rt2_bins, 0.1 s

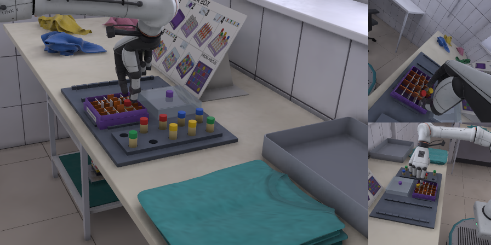R 605 53 951, 0 -2 -100, 1 100 -2, 23, tips 21 35 177, 22 97 178, 9 62 105, -14 57 94, -31 57 83. Base. Camera 138 -1096 1460, 44 79 -43, 88 -47 5

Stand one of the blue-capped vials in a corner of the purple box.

0 134 122 132 129 128 115 208 128 128 128 128 128 128 128 128 128 128 128 128 128 127 128 128 128 128
